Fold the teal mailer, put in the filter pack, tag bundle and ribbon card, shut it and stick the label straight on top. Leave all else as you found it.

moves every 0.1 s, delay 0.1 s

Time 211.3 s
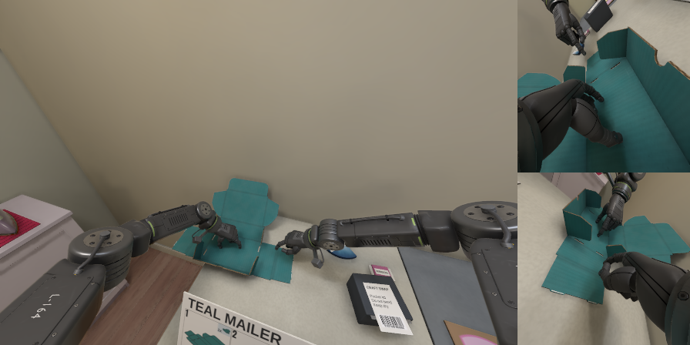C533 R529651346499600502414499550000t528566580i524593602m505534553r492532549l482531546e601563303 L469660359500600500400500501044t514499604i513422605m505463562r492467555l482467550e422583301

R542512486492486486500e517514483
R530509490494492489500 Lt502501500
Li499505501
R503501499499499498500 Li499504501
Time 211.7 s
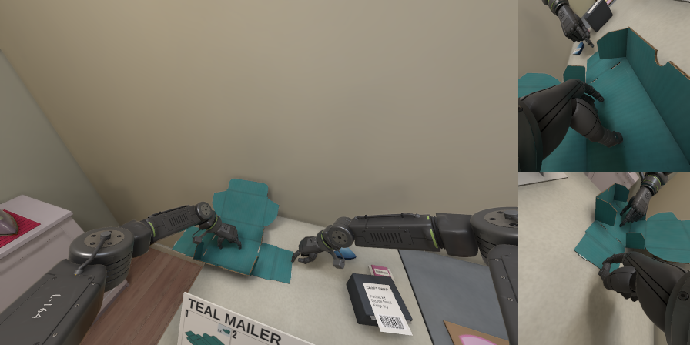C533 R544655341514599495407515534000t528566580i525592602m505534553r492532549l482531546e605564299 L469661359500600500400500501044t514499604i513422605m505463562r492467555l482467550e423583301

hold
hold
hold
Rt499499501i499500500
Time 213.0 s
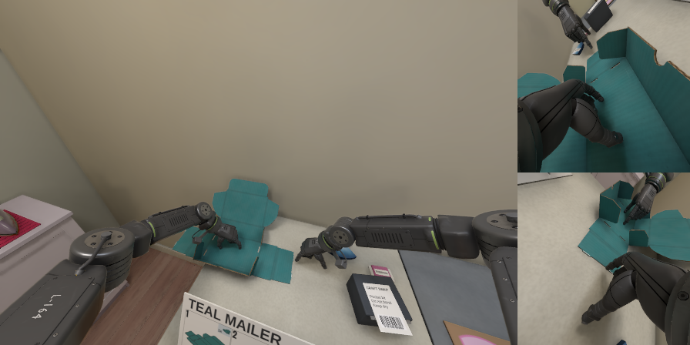C533 R545655341516599494407517533059t513491604i513589604m505536562r492533554l482532549e606565299 L469661359500600500400500501044t514499604i513422605m505463562r492467555l482467550e423583301

Rl500501501
R498501501t500507501i500493501
R494502501501500502500t500511499i499487496
R488503502502500505500t500514493i500485489
R484504502503500507500t500513487i500488487
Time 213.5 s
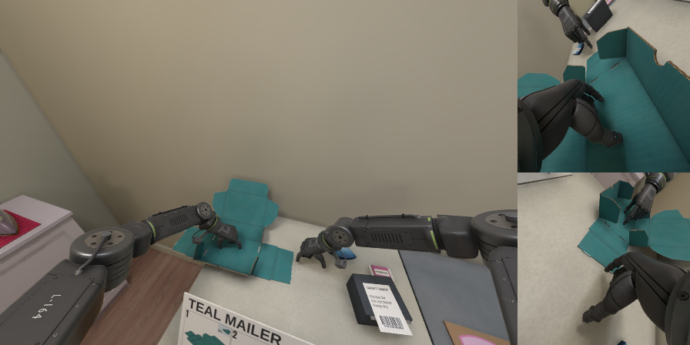C533 R544655341516599495407516533050t513496604i513581604m505537563r492533555l482533550e605565299 L469661359500600500400500501044t514499604i513422605m505463562r492467555l482467550e423583301

R483504503503500508500t500510489i500492492
R483505502503500508500t500503494i500496497 Lt502499500i499503501
R483505503503500508500t500503497
R483505502503500507500t500503499i500498499
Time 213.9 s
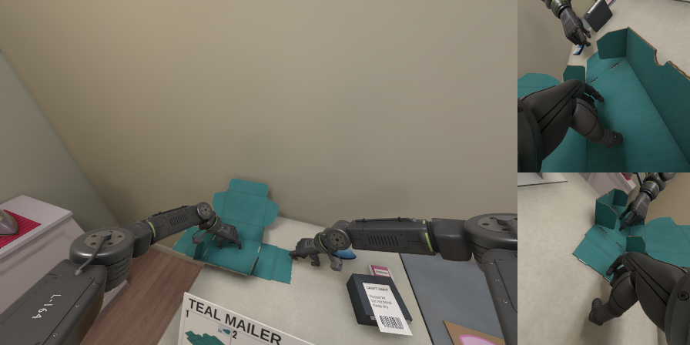C533 R539657342507600498406507533029t513510592i513567592m505537563r492533555l482533550e605568299 L469661359500600500400500501044t514499604i513421605m505463562r492467555l482467550e423583301

R483504503503500508500t500509499i501492498m500500498r500501498l500500498
R483505502503500508500t500501500i500499500m499500500r500500501l501500500
R483505502503500508500i500502501m500500501r500500501l500500501
R483505502503500508500m500500501l500500501
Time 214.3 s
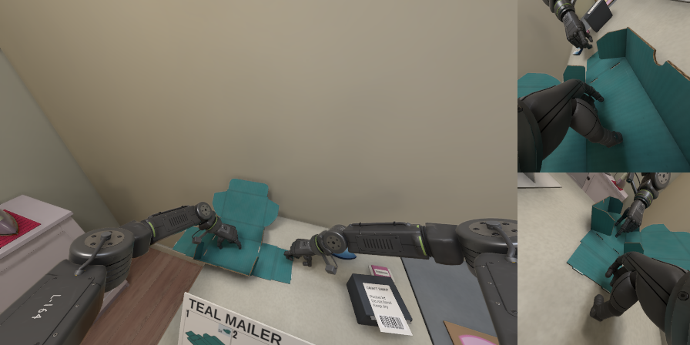C533 R533658342498600501406498533021t513515590i514562591m505537562r492534554l482533549e604572300 L469661359500600500400500501044t514499604i513421606m505463562r492467555l482467550e423583301

R484506503503500507500
R487513502 Lt502499501
R491520501501500503500
R492518501 Li500504500
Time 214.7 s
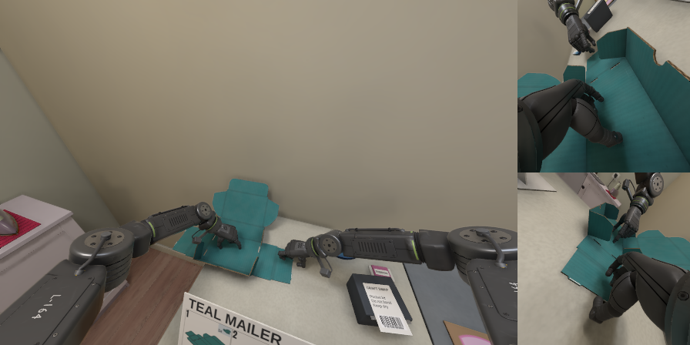C533 R527661343490599504406489533026t513512591i513566592m505537563r492534556l482533550e602577300 L469661359500600500400500501044t514499604i512421606m505463562r492467555l482467550e423583301

R491510502
R489503503
R487503504 Lt502499500
R490503503e492498508
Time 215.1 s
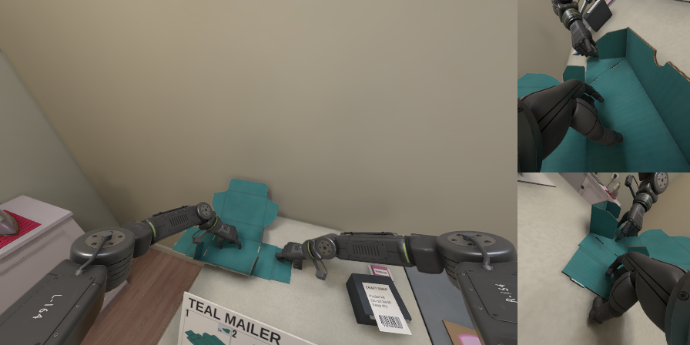C533 R525664344489599504406488533027t513512591i513566592m505537563r492534556l482533550e599580301 L469661359500600500400500501044t514499605i512422605m505463562r492467555l482467550e423583301

R493502501500500501500e496500504 Li500503501
R493495500502500507500
R491486501504500512500
R486476503505500514500t500503499
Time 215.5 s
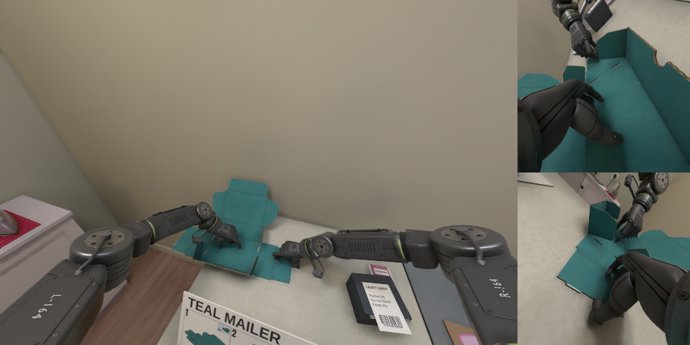C533 R523663345487599505407487533029t513509591i513566592m505537563r492534556l482533550e598579302 L469660359500600500400500501044t514499604i512422605m505463562r492467555l482467550e422583301

R479468505505500513500t500505498
R468463508504500510500t500508497 Li500501501
R460462510504500509500t500509496 Lt499500500i501498500
R454464512503500509500t500510496 Lt498501500i502494500
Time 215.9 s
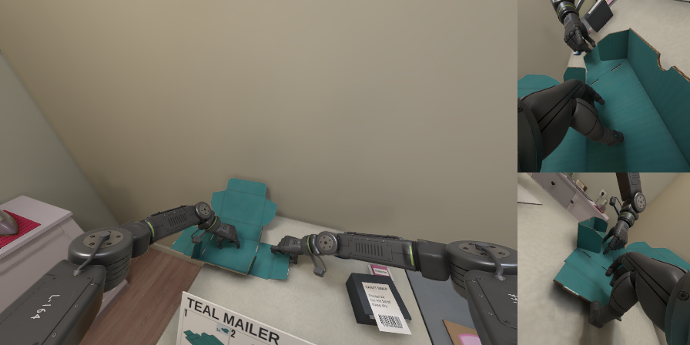C533 R518654346473596509410472532032t513506592i513566592m505537563r492534556l482533550e601583298 L468660359501600500400501500040t515498605i511428606m505463562r492467555l482467550e421583301

R457470511503500509500t499508497 Lt498502500i502492500
R488483503501500504500t500501500e500495502 Li502492500
R525495492500500499500t500497502e518493486 Lt498503500i502493499
R553506484499500495500t500496502 Lt498502500i501493499
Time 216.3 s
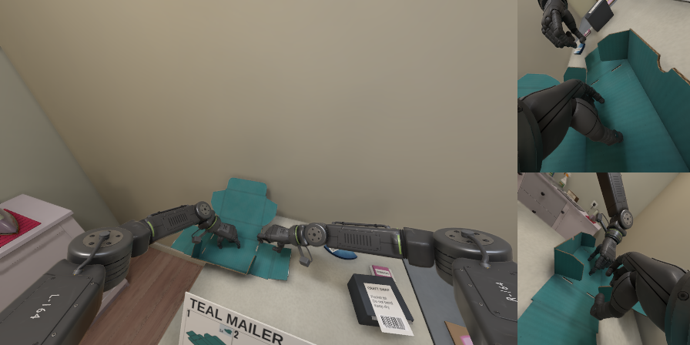C533 R507643348466593512412464531023t513516589i513566592m505537563r492534556l482533550e601579300 L469660359501600500400501500042t514498605i512425606m505463562r492467555l482467550e423583300

R562511482498500495500
R563513484496500497500 Lt497502500i501491499
R563515487495500499500t500499500 Lt499500500
R564516489494500501500 Li502489498
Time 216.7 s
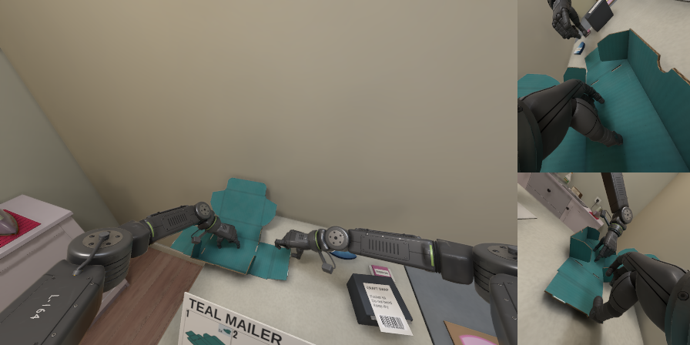C533 R525646344470595511411468532026t513513591i513566592m505537563r492534556l482533550e610580291 L469660359501600500400501500044t512501605i512425606m505463562r492467555l482467550e422583300

R561515490495500502500 Lt501499499
R543510493496499502500 Li502488498
R522505497 Lt501498500
hold
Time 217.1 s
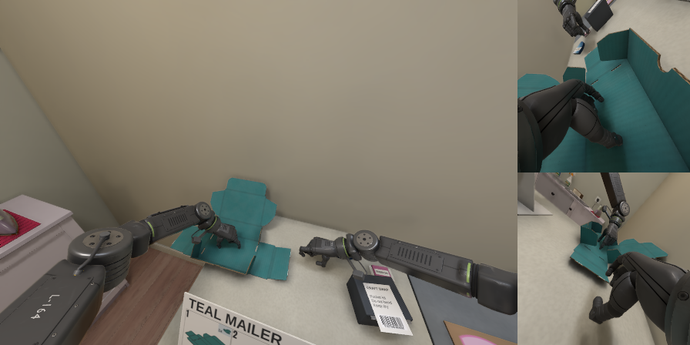C533 R545651340469595505411469534027t513512591i513566592m505537563r492534556l482533550e616582279 L468660359500600500400500500045t512501604i513422605m505463562r492467555l482467550e422583300

R501501500
hold
Ri500501500 Lt501496501i500499500
Rt512506503i500506502m500500504r500500501 Li500501500
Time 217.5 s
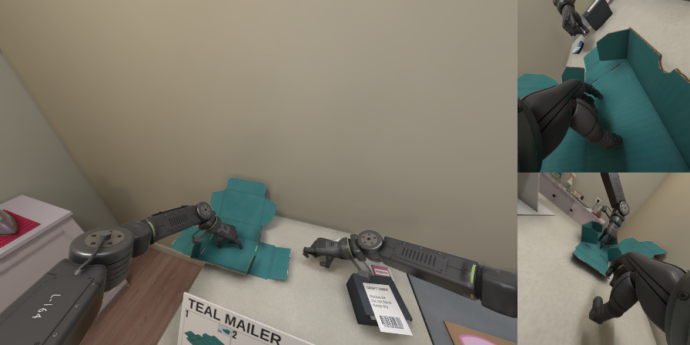C533 R546651340468595504411469534027t513512591i513566592m505537563r492534556l482533550e617582279 L469661359499600500400499500050t512502604i514415604m505463562r492467555l482467550e423583301

Rt533522501i501522506m499509526r500500514l500499505 Lt501496501
Rt542540491i505542498m498545542r497523541l497507525 Li499503501
Rt532552478i506540492m499582523r494566538l489536536 Lt501495500i499504501
Rt506553470i507528486m500580494r494582512l482561520 Lt501494501i499505502
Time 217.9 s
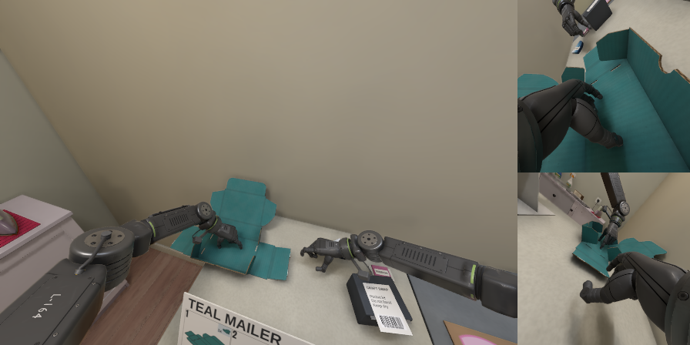C533 R546651340468595504411469534025t545531593i514591597m504548592r491535575l483533559e617582279 L469661359499600500400499500050t512502604i513415604m505463562r492467555l482467550e423583301

Rt490538477i505512490r497563485l486557499 Lt502494501i500506502
Ri503504496m500510492r500520490l494529491 Li500507501
Rt493506498i502497503m500493506r500503497l500509494 Lt502493501i500508501
Rt495495508i502489510m500459518r501477513l501497502 Li500509501
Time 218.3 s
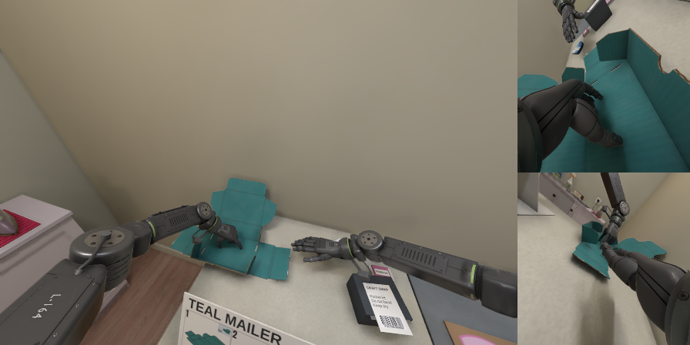C533 R546651340468595504411469534025t552584563i522619584m504625589r486616587l465595579e617582279 L469661359499600500400499501050t512502604i513416605m505463562r492467555l482467550e423583301

Rt492488513i502484513m500421499r504435506l507466510 Lt502492501i499510501
Rt484483514i502483512m501423463r506420472l514438491 Li499511501
Rt482486509i501488507m502454451r505445450l514445467 Lt503491501i500512502
Rt487493504i500490505r502482458l512474460 Lt503490501i500513502
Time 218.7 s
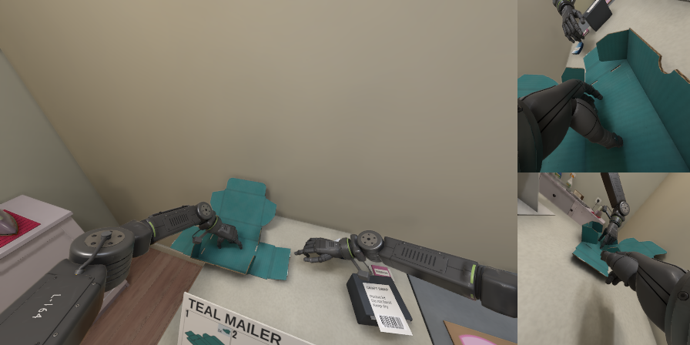C533 R546651340468595504411469534000t537572578i525600598m505537577r491537580l473543580e617582279 L469661359499600500400499501050t512503604i513417604m505463562r492467555l482467550e423583301

Rt494497500l504496476 Li500514502
Rt499498501m500500495r500501494 Lt503490501i500515502
R499501502500499500500t500498500m500501496l500500497 L497506499
R498507509500494501500i500499500e491506513 L497498499t502490501i500516502
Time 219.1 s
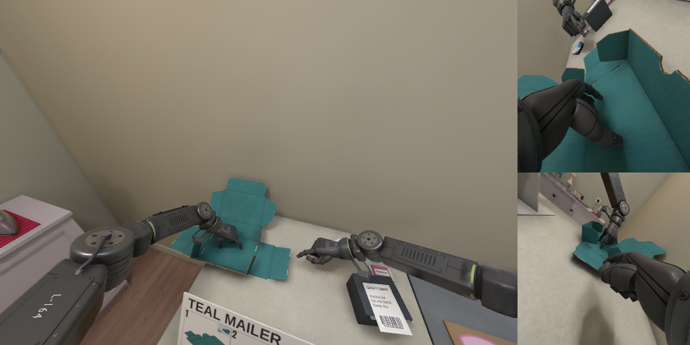C533 R546652340468595504411469534000t528567579i524593602m505533557r492531551l481531547e616582279 L469661359499600500400499501048t513501604i513417605m505463562r492467555l482467550e423583301

R497513517499487502500e481515523 L496491499i500516501
R497518523499482503500 L490492501i500515501
R496519523498480503500 L485497503500501501500t499504500i500504500
R496520520499482504500 L486506502t498507500i500492500
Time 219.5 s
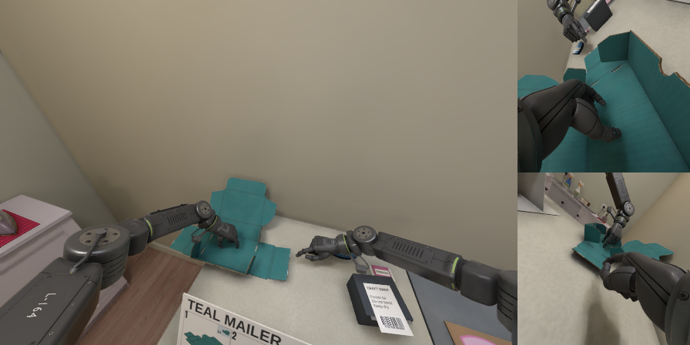C533 R546655344466594499408467523000t528566579i524592602m505534554r492532549l481531546e612586283 L468659358499600500400499501032t514492605i513433606m505463562r492467555l482467550e421581300

R496522516498486505500 L492512500t498507499i500489499
R496526510498492506500 L497512499i500491499
R494529504497497507500 Li500493499
R489524503497500507500 Lt500501500i500492500
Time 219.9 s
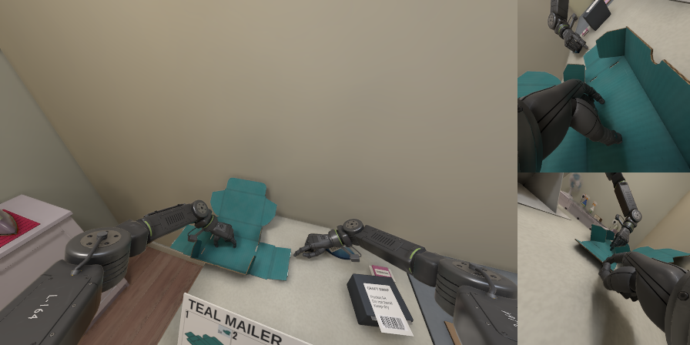C533 R545662350461592490408462507000t528566579i524592602m505534554r492532549l481531546e598595294 L465660359499600500400499501041t512499605i512427606m505463562r492467555l482467550e422583300

R482515504498501508500
R475499506501503508500 Li500491499
R471487505505506508500e503511488 Li500490499
R471477501508511505500e522509474 Li500490498
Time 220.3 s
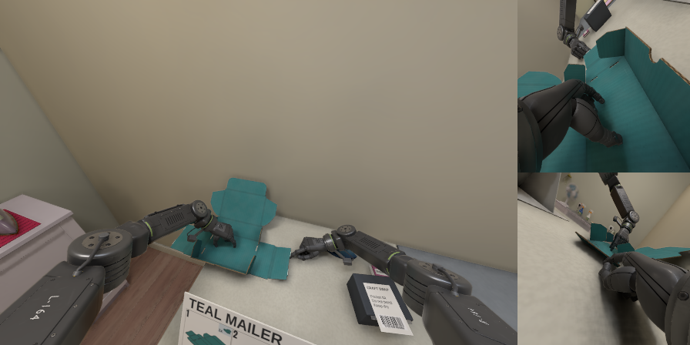C533 R539668352453587488412453509000t528566579i524592602m505534554r492532549l481531546e589602297 L465660360501600500400501501043t512500605i513426606m505463562r492467555l482467550e423584300

R474472497510515502500e533505466 Li500489498
R481468491509519499500 Li500489498
R484467487507520497500i500501500 Li500488498
R481464486504519496500 Li500487498
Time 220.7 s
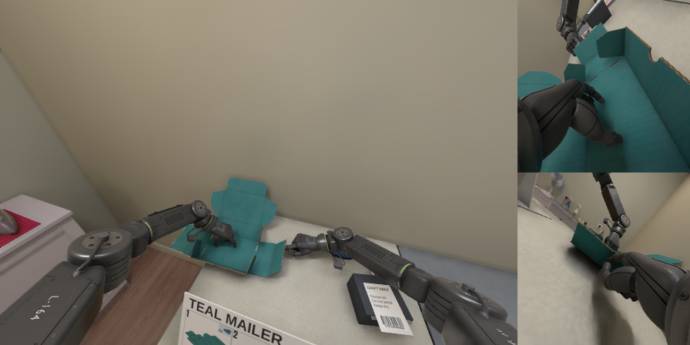C533 R529658351450586507416450519000t528566579i524590602m505534554r492532549l481531546e602601285 L465660360501600500400501501044t512500605i513425605m505463562r492467555l482467550e423584300

R473462490502516496500i500503499
R463463497500512495500 Li500486498
R455466504498507494500i501504499e494453542
R450472510496503491500i501504499
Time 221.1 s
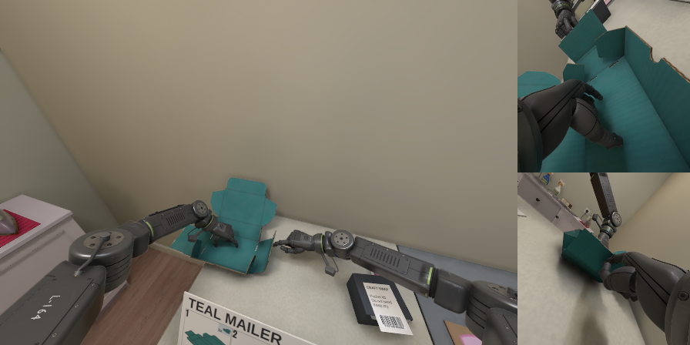C533 R522648348457589517417454532000t528566579i523590603m505534554r492532549l481531546e607594285 L465660360499600500400499502052t512503604i512414604m505463562r492467555l482467550e423584301

R449480513494501488500i501504499 Lt500496501i501500500
R456491512492500484500i501504498 Li500502500
R467500512491500481500 Lt500495501i500504501
R480510511492501480500 Lt500494500i500506501
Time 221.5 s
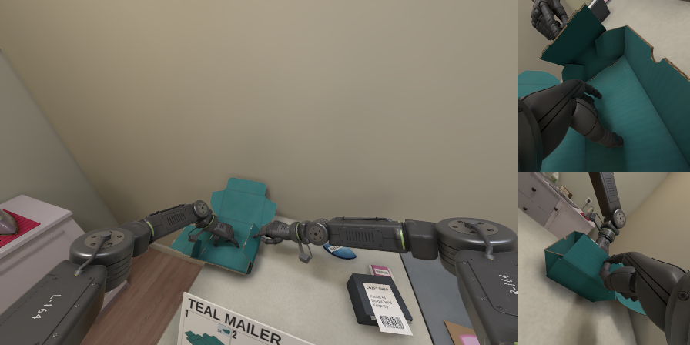C533 R505640351468594513413465536000t528566579i524594602m505534554r492532549l481531546e595571306 L465661360498600500400498502052t513503604i513412604m505463562r492467555l482467550e423583300

R487517509494501482500 Li500508501
R492515506496501488500i499499500 Lt500493500i500510502
Li500512503
Lt501493501i501513503
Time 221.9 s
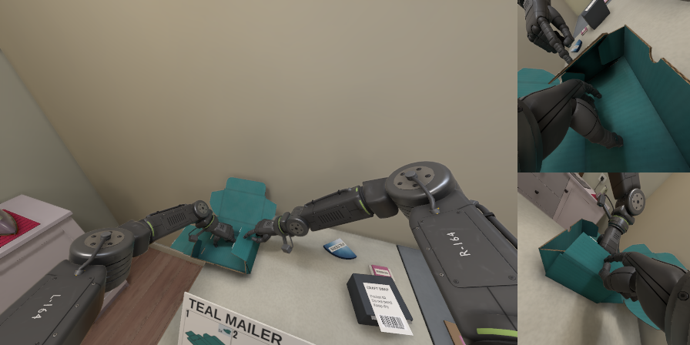C533 R500644354487599506409486538000t528566579i526599599m505534554r492532549l481531546e574554318 L465661360498600500400498502052t512502604i512412603m505463562r492467555l482467550e423583301

Ri498495502 Lt501493501i501515503
Ri497494502 Li501516502
Ri497493503 L499505498i501516502
Ri497493503 L497492499i501517502
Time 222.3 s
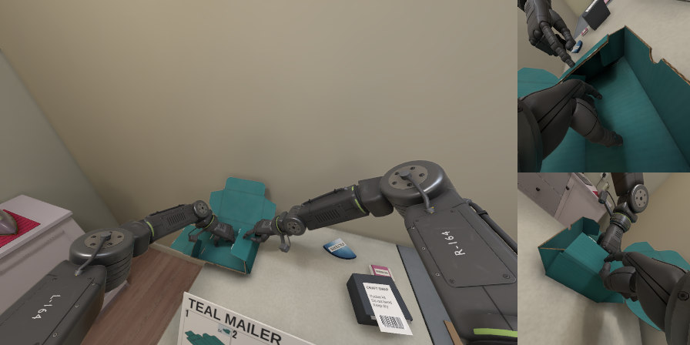C533 R499645354488599505409487539000t528566579i526598599m505534554r492532549l481531546e573554318 L465661360499600500400499502050t512501604i512415604m505463562r492467555l482467550e423583300

Ri498493503 L495477499t501493501i501517502e487480502
Ri497493503 L493460499499498500500t500497500i501514501e479470501
R501502498i497492503 L494450497497496498500t500503500i500497500e477466499
Ri497492503 L495454492493491495500t500505500i500491500
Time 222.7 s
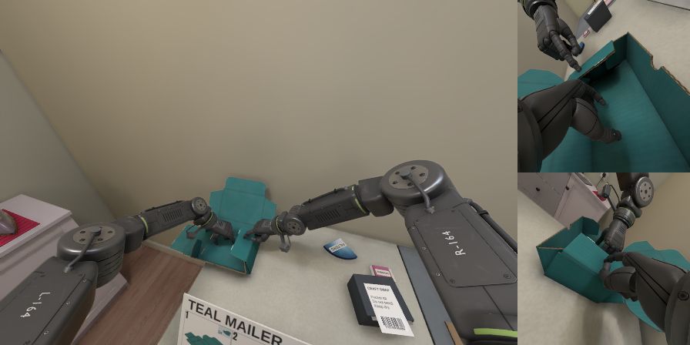C533 R499645353488599505409487538000t528566579i526596600m505534554r492532549l481531546e573553317 L464655359498600500400498501035t513495605i513432606m505463562r492467555l482467550e419578299

Ri497492503 L497463488490487493500i500490499
Ri498492504 L498474486488484491500t500502499
Ri498491504 L499482487488482491500
Ri498490504 L499489489489481491500e480504487
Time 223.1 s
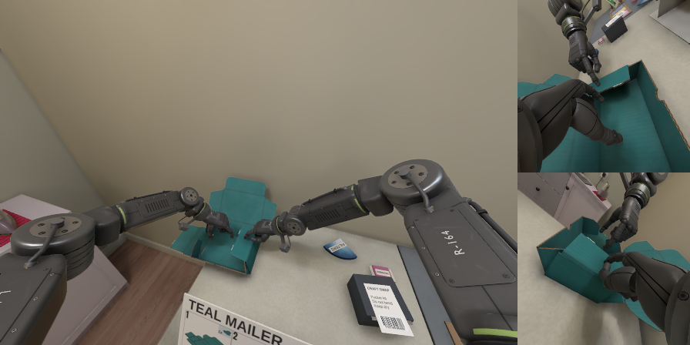C533 R499645354488599505409487539000t528566579i524595601m505534554r492532549l481531546e573553317 L463641356506599491401505488044t513499605i513422605m505463562r492467555l482467550e410570297

Ri498489504 L499494490490480492500
L499497490491480492500
L500497490491480492500
L500497490491480492500e481509483
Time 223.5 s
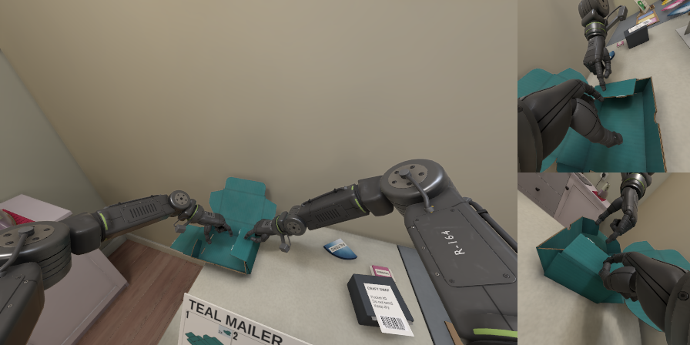C533 R499645354488599505409487539000t528566579i524594602m505534554r492532549l481531546e573553317 L463638352519596482407512465045t513500604i513422605m505463562r492467555l482467550e403571292

L500497490490480492500e483509484
L499497490490480492500e483506484
L499497490491481492500e485502486
L500498493494486494500
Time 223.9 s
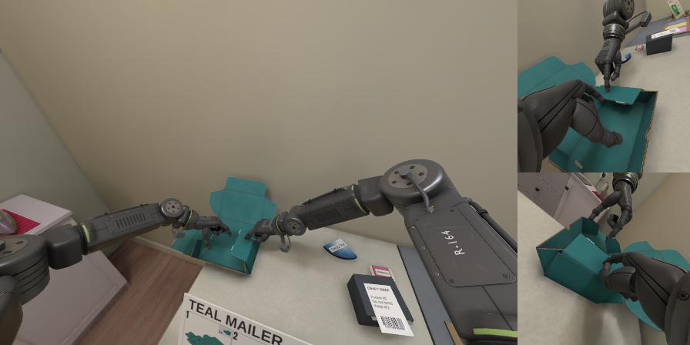C533 R499645354488599505409487539000t528566579i524593602m505534554r492532549l481531546e573553317 L464637349533592478420515442045t513500604i513422605m505463562r492467555l482467550e397573287

hold
Ri499491502
hold
Ri499490502
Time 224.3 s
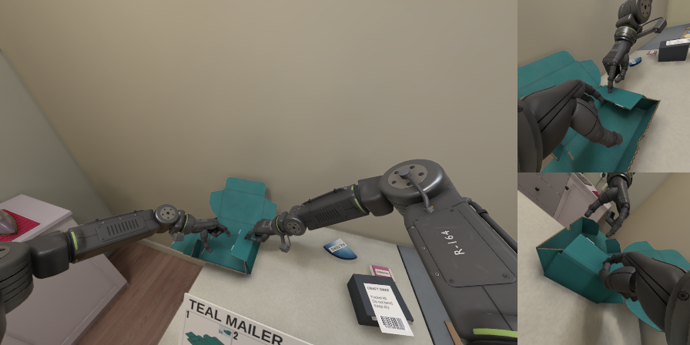C533 R499645354488599505409487539000t528566579i524593602m505534554r492532549l481531546e573553317 L464636347541588477428516432045t513500604i513422605m505463562r492467555l482467550e394573284

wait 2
Ri498490503
Ri498490503 L501499498
hold
Ri499490503
Ri499491503
